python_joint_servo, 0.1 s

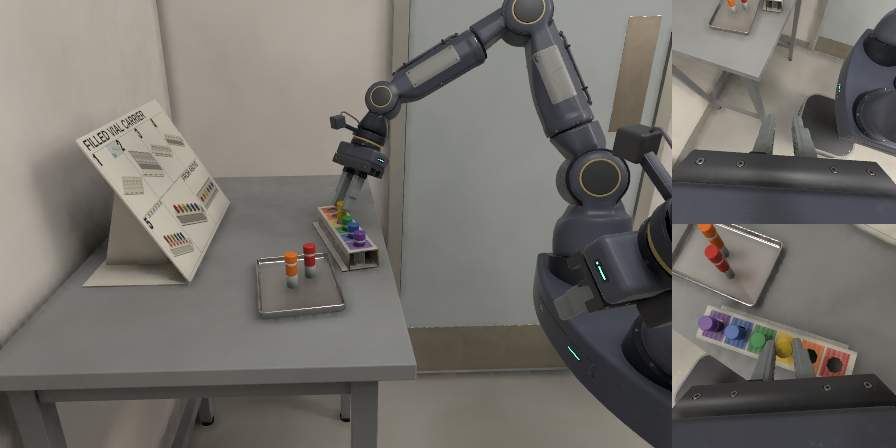R joints 13 21 1 97 5 39 125, 535 -266 82, 39 30 -87, 60 -80 0, 21. L joints -3 -5 -37 104 20 85 66, 324 318 186, 17 -65 -74, -97 -26 0, 20. Torso joints 472. Base. Camera 562 744 448, -1 -93 -38, -100 2 -2
right.servo_j([0.219, 0.358, 0.025, 1.702, 0.081, 0.683, 2.174])
right.gripper.move(0.021)
left.servo_j([-0.045, -0.091, -0.647, 1.807, 0.345, 1.476, 1.154])
left.gripper.move(0.020)
torso.move(0.472)
base.move(0.000, 0.000, 0.000)

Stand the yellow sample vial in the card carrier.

right.servo_j([0.233, 0.380, 0.027, 1.721, 0.091, 0.643, 2.152])
right.gripper.move(0.011)
